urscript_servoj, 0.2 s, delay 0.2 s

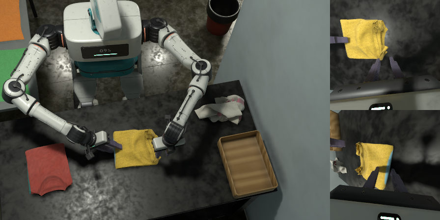R joints 100 29 -112 88 -53 46 42, 503 5 32, -1 59 -81, 0 -81 -59, 44. L joints 104 33 -102 68 107 -87 -136, 573 210 94, 0 -11 -99, -17 98 -10, 36. Torso joints 199. Base. Camera 1182 7 1882, -41 12 -90, 13 99 7
servoj([1.7410, 0.5063, -1.9492, 1.5398, -0.9301, 0.8036, 0.7327]) # right
rq_move(167) # right
servoj([1.8123, 0.5691, -1.7733, 1.1920, 1.8729, -1.5206, -2.3670]) # left
rq_move(184) # left
set_torso([0.199])
set_base([0.000, 0.000, 0.0000])

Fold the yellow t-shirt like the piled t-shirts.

servoj([1.8122, 0.3995, -2.0095, 1.5051, -0.9806, 0.8595, 0.8465]) # right
rq_move(173) # right
